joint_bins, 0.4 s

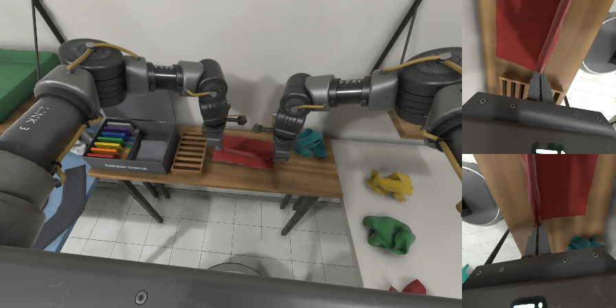R joints 90 12 -115 87 -64 -2 76, 546 -113 84, 6 0 -100, 100 0 6, 2. L joints 87 11 -107 82 -71 -5 71, 567 99 98, 9 0 -100, -100 0 -9, 2. Torso joints 794. Base. Head 6 54. Camera 122 7 680, 58 6 -81, 10 -99 0

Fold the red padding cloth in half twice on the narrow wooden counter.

124 121 125 96 134 136 107 0 124 118 123 91 139 131 103 0 128 128 128 128 128 128
